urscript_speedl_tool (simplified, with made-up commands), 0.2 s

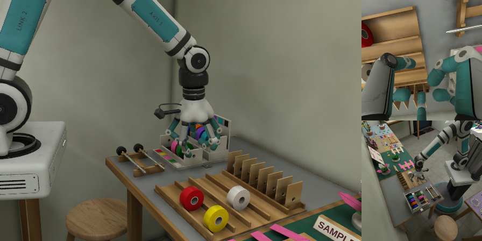R 54 349 919, 7 100 5, 55 -8 83, 60, tips 0 -32 145, 25 -8 109, 16 22 109, -32 44 147, -26 -9 108. Base. Camera 448, 1 28 96, 100 -4 0

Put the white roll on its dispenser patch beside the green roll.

speedl(in_tool([-0.199, -0.094, 0.006, 0.00, 0.00, 0.00]), a=5)
rq_move(159)
set_thumb([0.000, 0.000, 0.000])
set_index([0.000, 0.000, 0.000])
set_middle([0.000, 0.000, 0.000])
set_ring([0.000, 0.000, 0.000])
set_little([0.000, 0.000, 0.000])
set_base([0.000, 0.000, 0.00])
